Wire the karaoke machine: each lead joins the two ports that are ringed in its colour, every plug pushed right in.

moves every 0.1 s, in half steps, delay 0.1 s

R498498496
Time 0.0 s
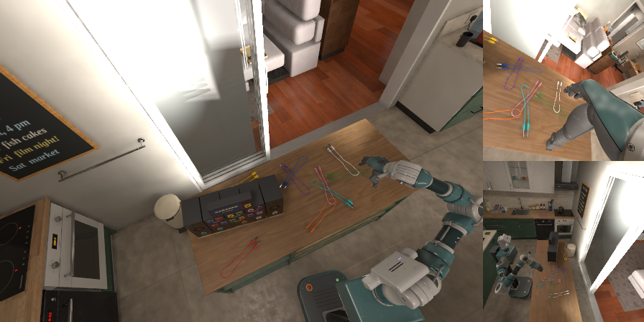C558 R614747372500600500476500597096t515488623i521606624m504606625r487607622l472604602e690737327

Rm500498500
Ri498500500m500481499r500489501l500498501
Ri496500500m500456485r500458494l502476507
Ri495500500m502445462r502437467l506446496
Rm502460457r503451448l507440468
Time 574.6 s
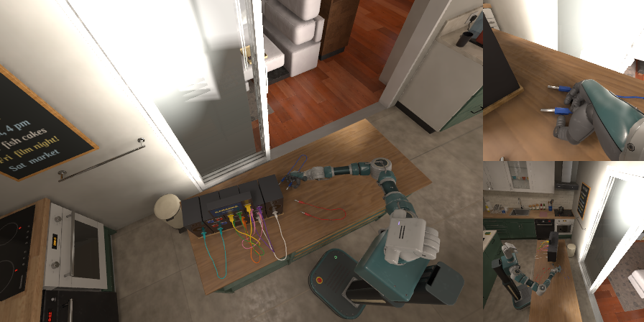C558 R534846411457583465436500577014t517527607i517568608m506544574r490540566l479539560e651788399

Ri501495500
Ri501495500
Ri500495500
Rt500501500i500495500
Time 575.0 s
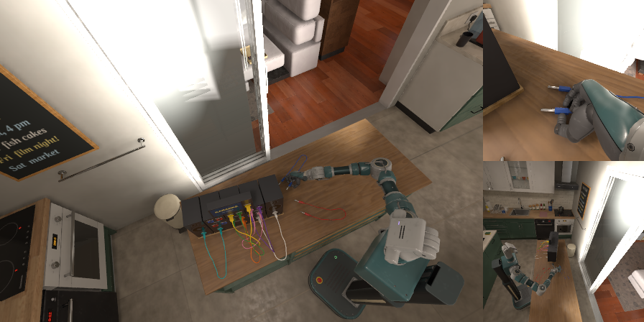C558 R534846411457583465436500577006t517532607i518561608m506544574r490540566l479539560e651787400

Rt500502500i500495500
Rt500501500i501495500
R500502496t500502498i500497498m500500499
R500504496t501507496i502493496m500500497r500500498l500500498
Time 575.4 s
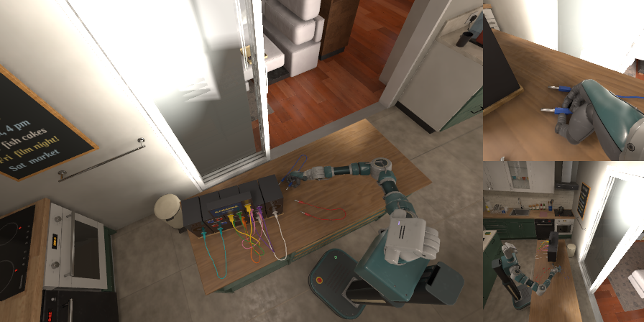C558 R534846411457583465436500577004t517532607i518557609m506544574r490540566l479539560e651787400

R500506496t501511495i502490495r500500497
Ri502490495m500500497r500500497l500500497
Rm500500497r500500497
Rt501510495m500500497r500500497l501500497
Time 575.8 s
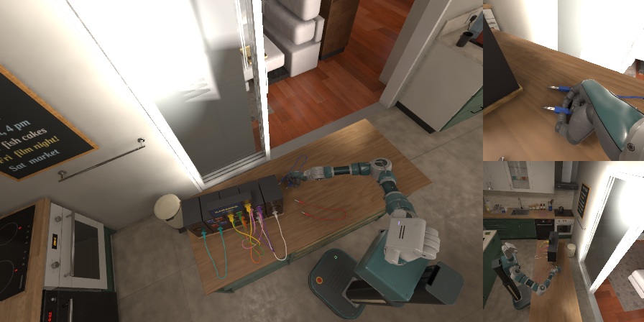C558 R534846411457583465436500577002t518533607i519557608m506544571r490540563l479539557e651788399

R500506496m500500497r500500497
Rm500500497r500500497l501501498
Rt500510495m500500497r500501497l500500498
R502506495
Rm500500497r500501498l500500498
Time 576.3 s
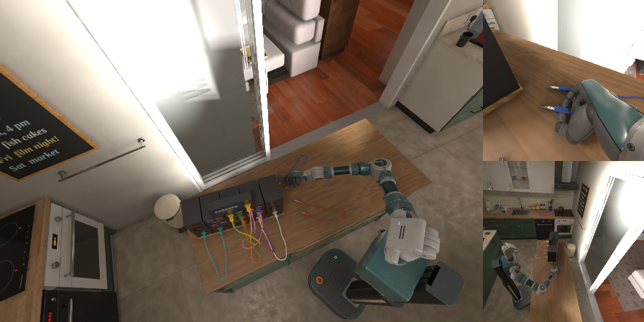C558 R534847411457583465436500577002t519533607i519557608m506544566r490540559l479540554e651788400

hold
hold
Rm500501499r499501499l500501499
R501498497500500500500t501514493i502487492
R500498496t501516492i502485491r500501499l500501499
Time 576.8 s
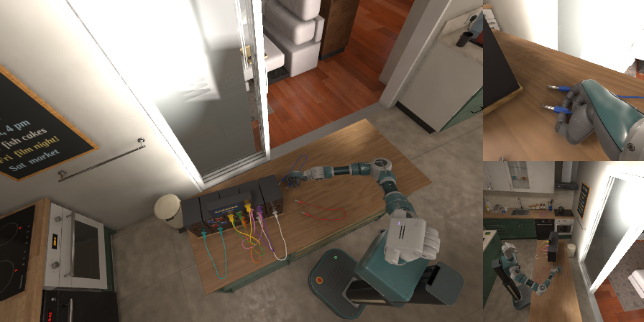C558 R534847411457583465436500577002t519533607i519557608m506544563r490541557l479540552e651788399

R502494495498502501500t501516491r500501499l500501499
R502486495
R500470496r500501499
R500452496499500503500
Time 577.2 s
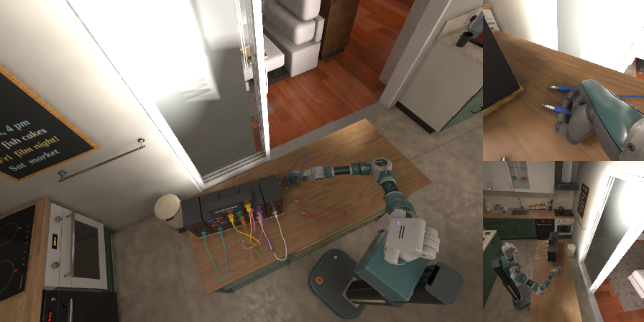C558 R535846411457583464436500577002t519534607i519557609m506545563r490542556l478542551e652787400

R504434496498502505500
R509416496496504511500
R511400495493506513500
R513390494492506515500
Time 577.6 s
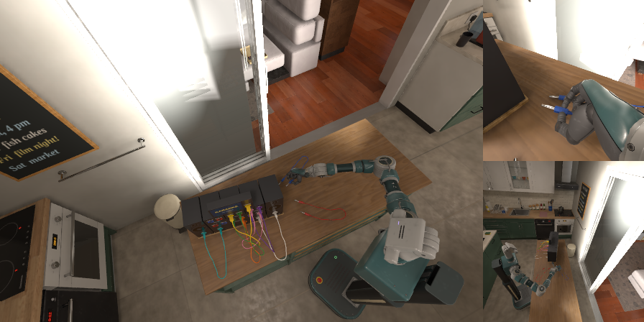C558 R535833410453581464438499578002t519534607i519557609m506545563r490543556l478542551e655783400

R510384493492506515500
R512384492492506515500
R512382492492506515500
R512382492492506515500
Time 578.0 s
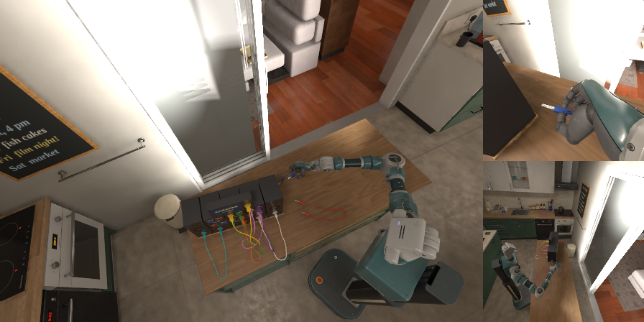C558 R537810410443573462442497581002t519534607i519557609m506545563r490543556l478542551e662777400

R512384492492506515500e521466498
R512384492492508515500
R512384492492508515500
R512384492492506515500
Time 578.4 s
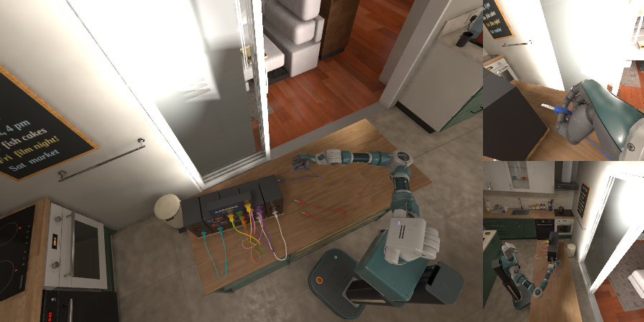C558 R539786409434564461446496584002t519534607i519557609m506545563r490543556l478542551e666770400

R512384492493506517500
R513382494493506517500
R513382494492506515500
R512382492492506515500
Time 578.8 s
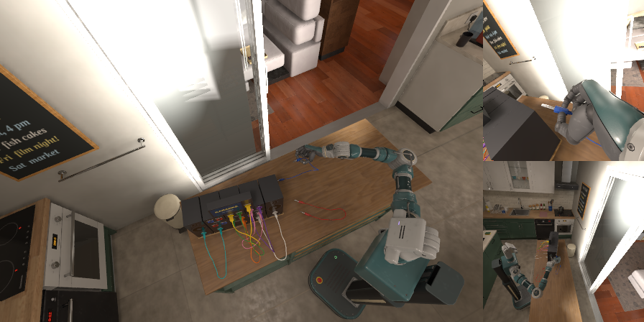C558 R542762408425554461451495587002t519534607i519557609m506545563r490543556l478542551e668766399

R511384490492508515500e494472501
R511384490492508515500e492468502
R512384492492506515500
R512384492493506517500
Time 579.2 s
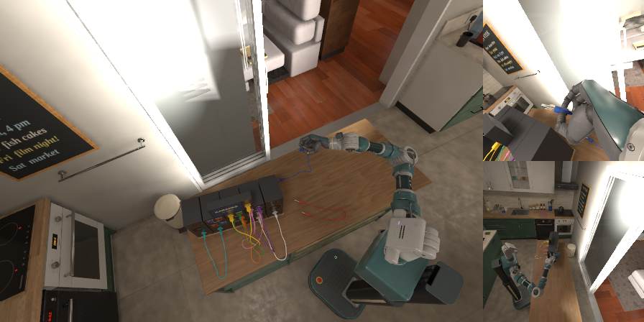C558 R544738407418544463456495590002t519534607i519557609m506545563r490543556l478542551e666760400

R512386492493506517500
R512384489492508515500
R512384489492508515500
R511384490492506515500
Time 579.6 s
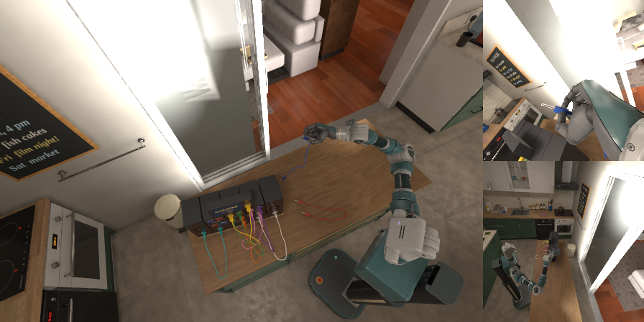C558 R546714406412532464461495592002t519534607i519557609m506545563r490543556l478542551e661754401

R512384492493506517500
R512384492492508515500e473452496
R512384489492508515500
R512384489492508515500
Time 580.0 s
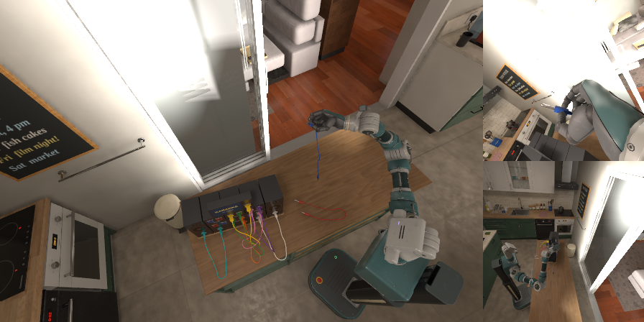C558 R548690405408521467466497594002t519534607i519557609m506545563r490543556l478542551e654745401

R511386490493508517500
R509384491493508517500
R509388491494506514500
R511398490494506514500
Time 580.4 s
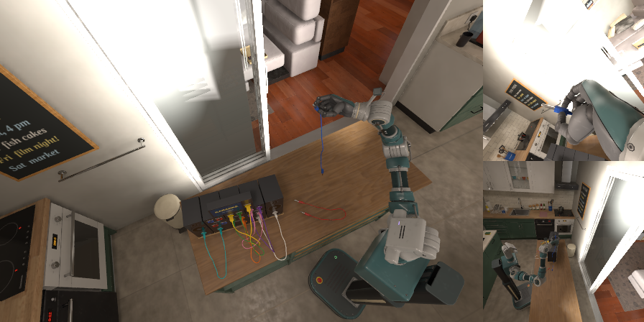C558 R550665404405508471471499596002t519534607i519557609m506545563r490543556l478542551e646733398

R509416491495506512500
R507440492496504509500
R504464494498502505500
R503484496499502503500
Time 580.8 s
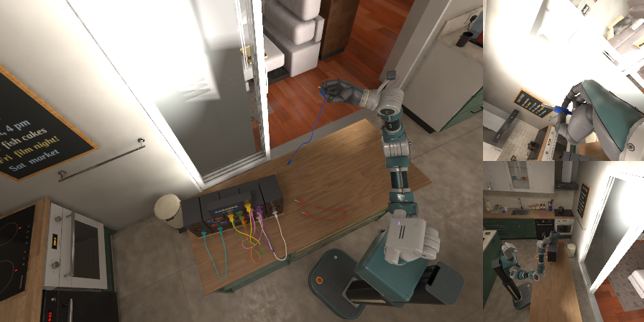C558 R552648403403500474474500597002t519534607i519557609m506545563r490543556l478542551e641723394

R501494497
hold
hold
hold
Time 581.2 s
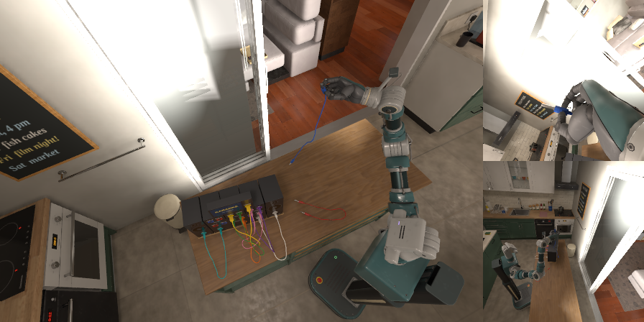C558 R552646404403499475475501597002t519534607i519557609m506545563r490543556l478542551e640722393

hold
R499500494
hold
R499498494
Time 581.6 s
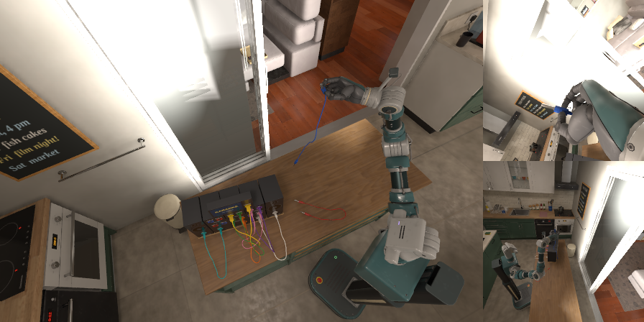C558 R552646404403499475475500597002t519534607i519557609m506545563r490543556l478542551e640722393

hold
hold
hold
hold
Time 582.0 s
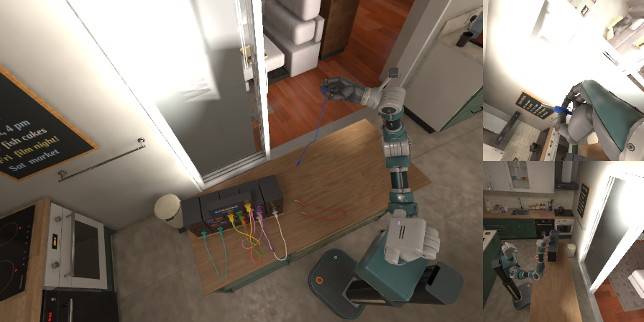C558 R552646403403499475475500597002t519534607i519557609m506545563r490543556l478542551e640722393

hold
hold
hold
hold
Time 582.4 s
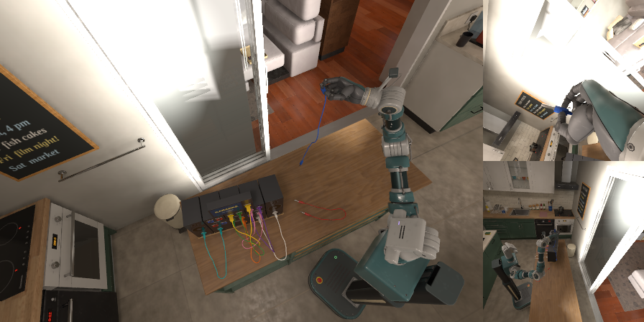C558 R552646403403499475475500597002t519534607i519557609m506545563r490543556l478542551e640722393

hold
hold
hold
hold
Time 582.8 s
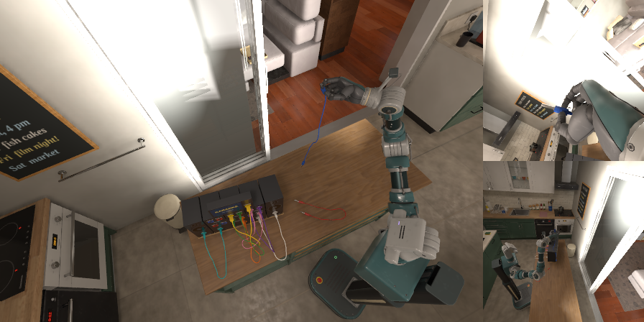C558 R552646403403499475475500597002t519534607i519557609m506545563r490543556l478542551e640722393

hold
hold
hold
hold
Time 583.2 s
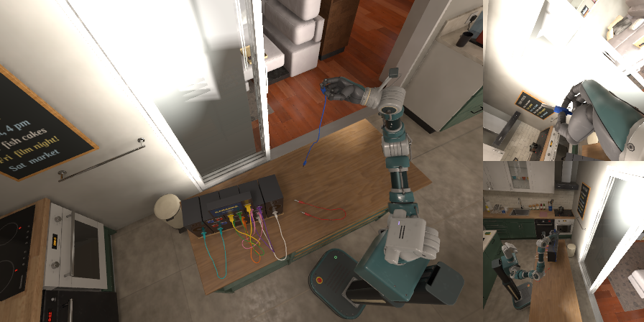C558 R552646403403499475475500597002t519534607i519557609m506545563r490543556l478542551e640722393

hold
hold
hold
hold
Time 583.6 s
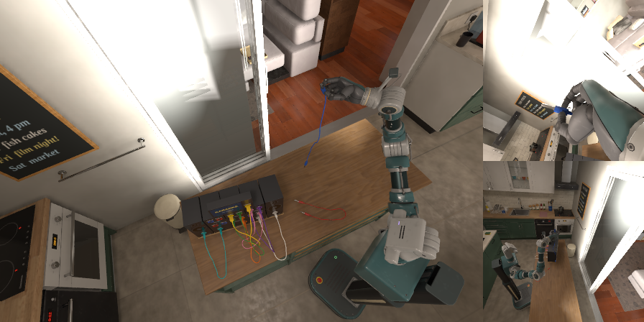C558 R552646403403499475475500597002t519534607i519557609m506545563r490543556l478542551e640722393

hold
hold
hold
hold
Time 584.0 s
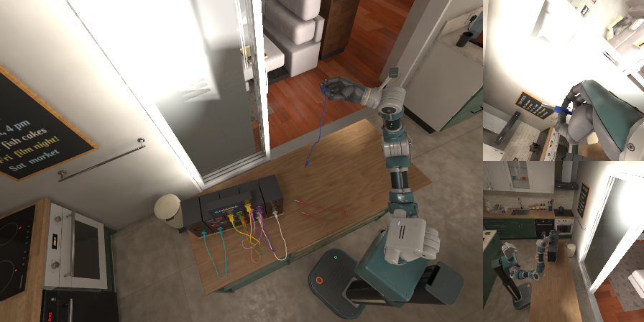C558 R552646403403499475475500597002t519534607i519557609m506545563r490543556l478542551e640722393

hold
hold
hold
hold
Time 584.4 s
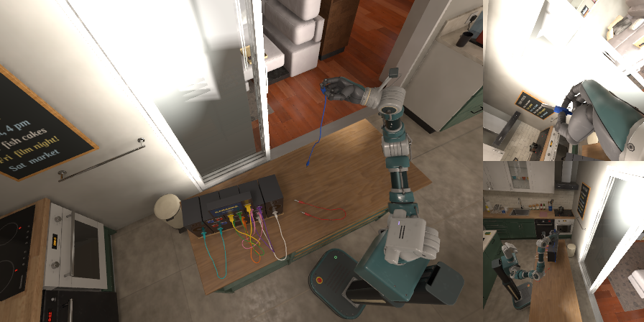C558 R552646403403499475475500597002t519534607i519557609m506545563r490543556l478542551e640722393

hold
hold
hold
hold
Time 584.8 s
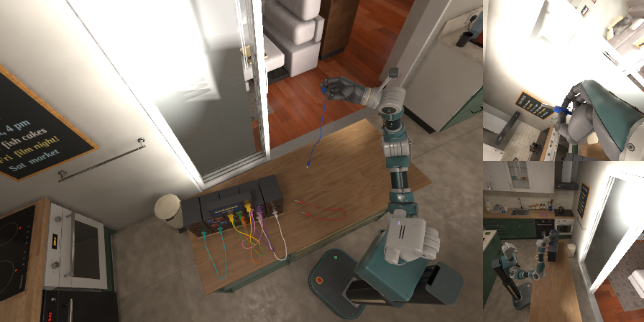C558 R552646403403499475475500597002t519534607i519557609m506545563r490543556l478542551e640722393

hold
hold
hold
B499504498
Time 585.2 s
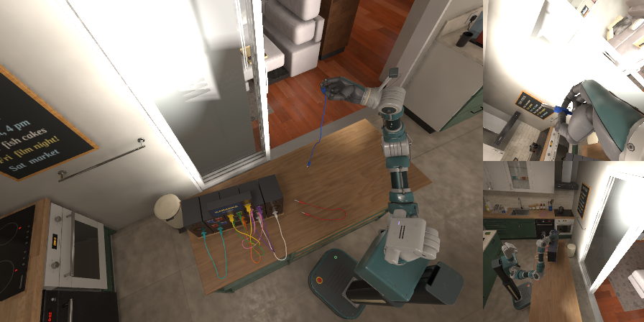C558 R552646403403499475475500597002t519534607i519557609m506545563r490543556l478542551e640722393

B497510493
B494518488
B491526483
B488534478
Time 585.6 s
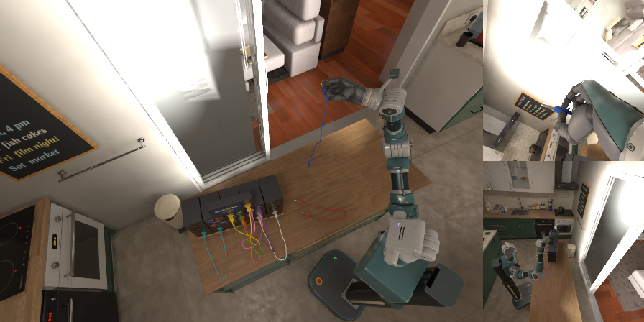C558 R553646402403499477477501597002t519534607i519557609m506545563r490543556l478542551e640722389

B487541473
B485547469
B484552465
B482557462
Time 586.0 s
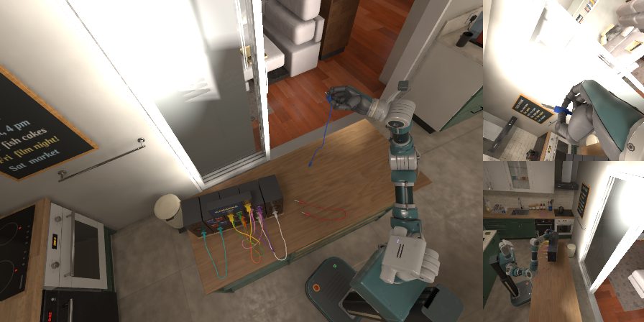C558 R554645391401499484484500599002t519534607i519557609m506545563r490543556l478542551e641721373

B481562459
Ri503484489 B480566457
B479569455
B479571453
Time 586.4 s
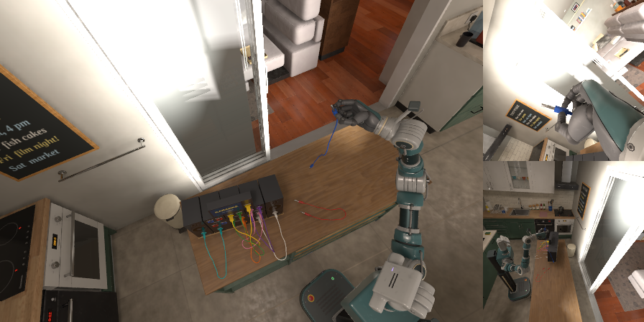C558 R556646375400499495495500600002t519534607i519557609m506545563r490543556l478542551e639722347

Rt500514493i503486491 B479572452
Rt500509495i502490494 B479573452
Rt500507496i502492495 B478572452
B478571453
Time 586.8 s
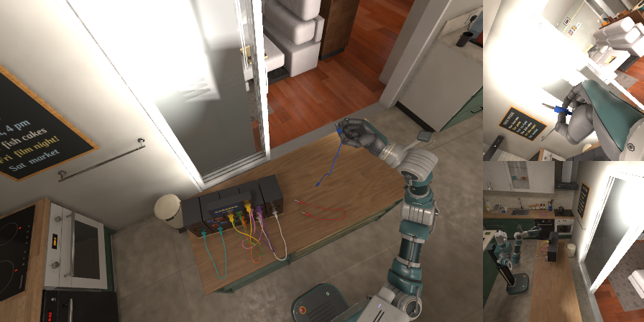C558 R555646357400499509509500600002t518534607i518556609m506545563r490543556l478542551e634722318

B479569454
Rt500508496 B480566456
B481563459
Rt500509496i501491495 B482558462
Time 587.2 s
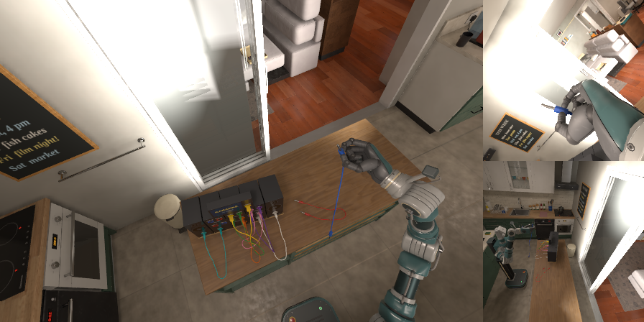C558 R552645338402499522522500598002t519533607i519556608m506545563r490543556l478542551e625722289

B484553465
B485546469
Rt500510495i501490494 B487540473
B489534478
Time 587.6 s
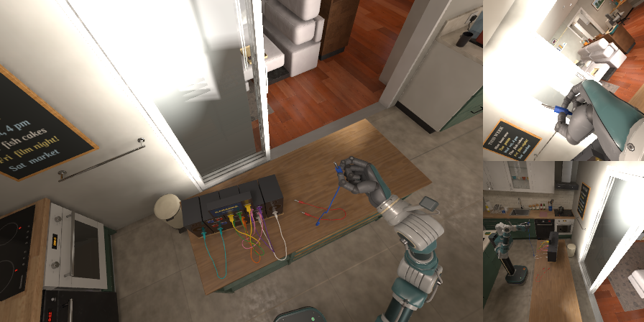C558 R547645325405499532532500595002t518533607i519556609m506545563r490543556l478542551e615722269

Ri502490494 B492527482
B494519487
B496511492
B498505497
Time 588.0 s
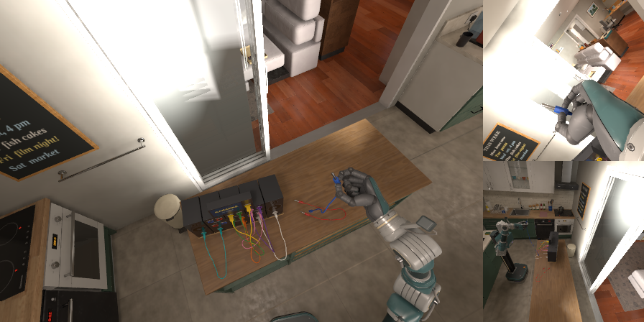C558 R544645318407499537537500593002t518533607i518556608m506545563r490543556l478542551e610722258

Rt500511495 B499505499
Ri502489494 B499510498
Rt500511494i502489493 B498519496
B497528495
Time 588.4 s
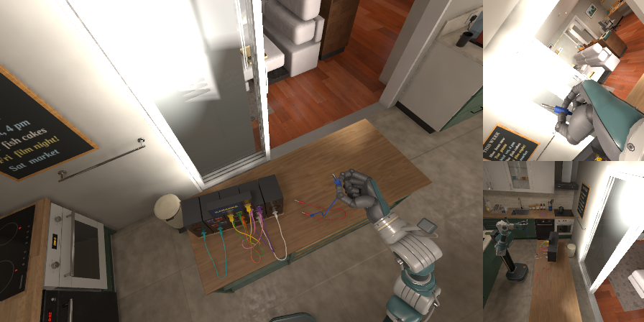C558 R545646318407498538538501593002t518534607i518556609m506545563r490543556l478542551e608722256

Rt501512494i503488493 B496536494
B495542492
B494547491
B494553490
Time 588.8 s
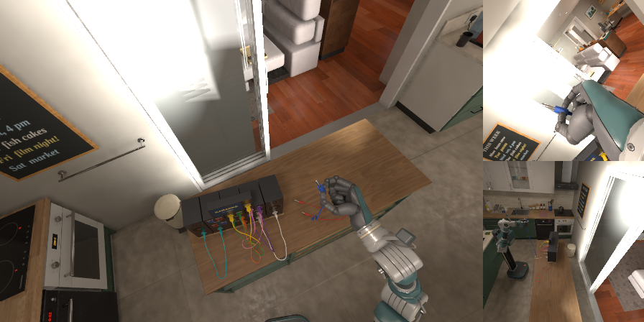C558 R532645313408499539539500592002t518534607i518556609m506545563r490543556l478542551e596721251

B494558489
B493563487
B493566487
B492570487
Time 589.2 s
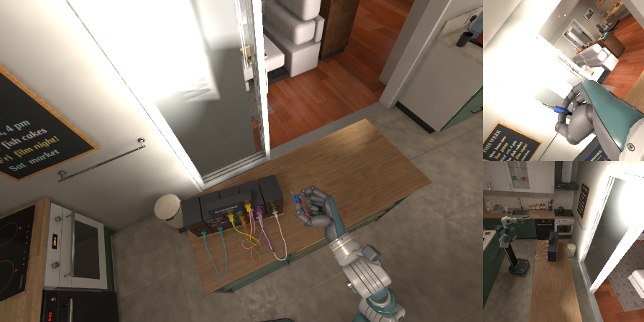C558 R515646306409499542542500591002t518534607i518556609m506545563r490543556l478542551e576722243

B492573486
B492575485
B493576485
B492576486
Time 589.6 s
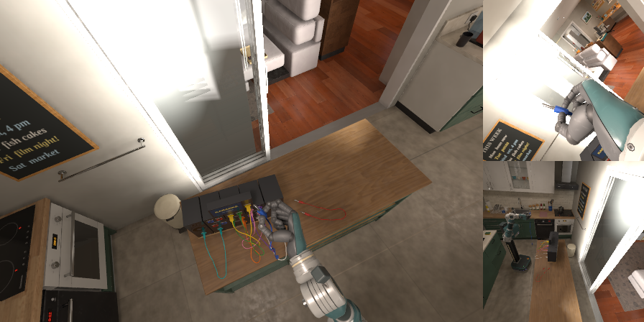C558 R491646298411499546546500589002t518533607i518556609m506545563r490543556l478542551e550722232

B492575486
B492574485
B493573485
B493570486
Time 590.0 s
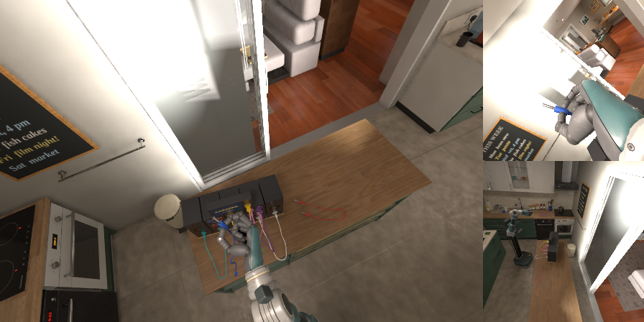C558 R466646292413499549549500587002t518533607i518556609m506545563r490543556l478542551e522722223

B493567488
B493563488
B493558489
B494552490
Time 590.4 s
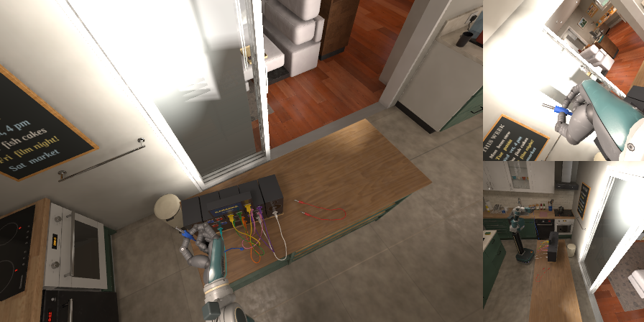C558 R443646287415499553553500585002t518533607i518556609m506545563r490543556l478542551e497722216

B495546491
B496541492
B496534493
B497527495
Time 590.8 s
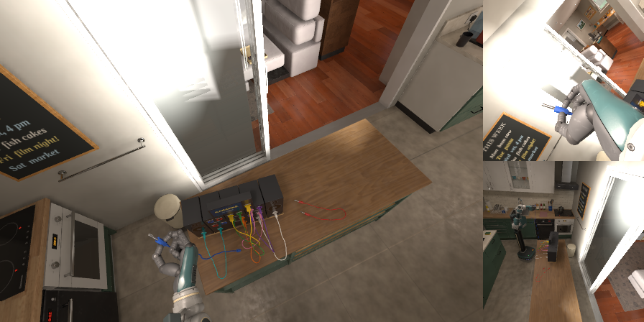C558 R428646283416499555555500584002t518533607i518556609m506545563r490543556l478542551e479722211

B498519496
B499512498
hold
hold
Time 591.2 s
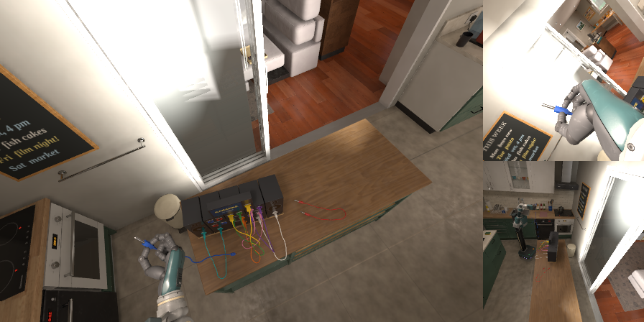C558 R420646282417499556556500583002t518533607i518556609m506545563r490543556l478542551e471722209

hold
hold
hold
hold
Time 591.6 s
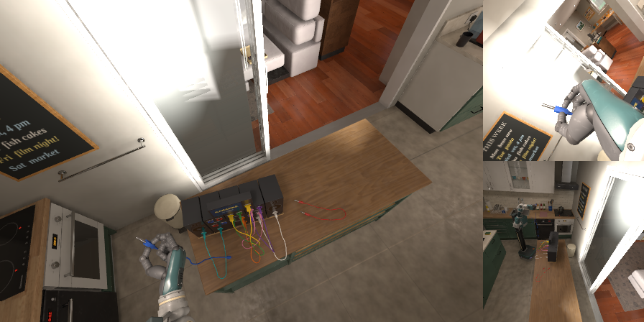C558 R421646282417499556556501583002t518533607i518556609m506545563r490543556l478542551e471722209

hold
hold
hold
R496500497
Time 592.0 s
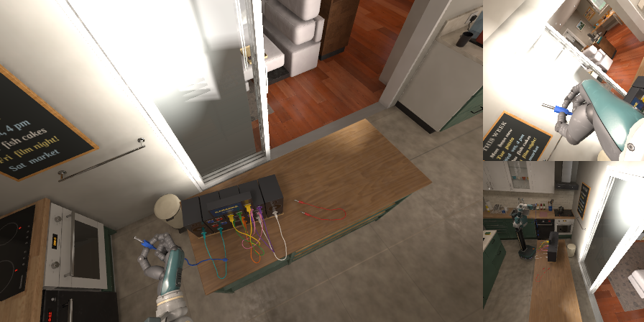C558 R420646282417499556556500583002t518533607i518556609m506545563r490543556l478542551e471722209

R492502497
R490504498
R487510500500502500500
R483516502
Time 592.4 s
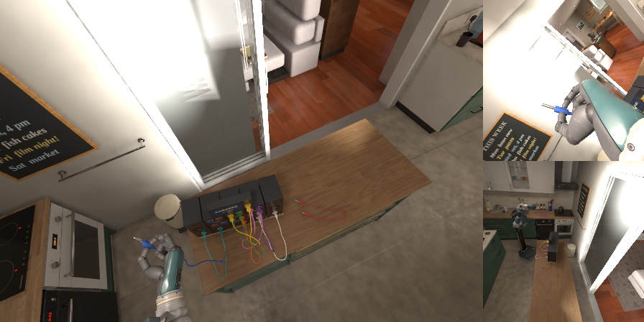C558 R420646282417499556556501583002t518533607i518556609m506545563r490543556l478542551e471722210

R475524504500504500500
R471530505500506500500
R465536506502506499500
R462540508502506499500
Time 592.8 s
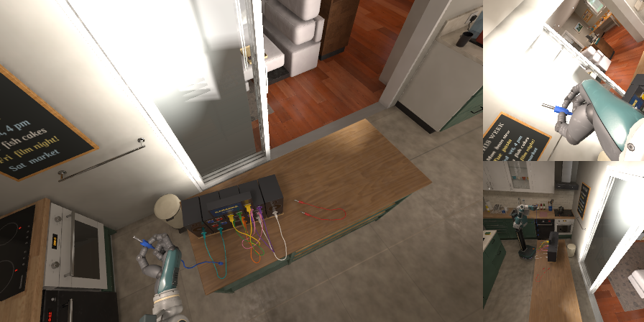C558 R416651283419499558558501581002t518533607i518556609m506545563r490543556l478542551e472724210

R458548510501506502500
R455550509501508502500
R454552510500508500500
R452550511502508499500
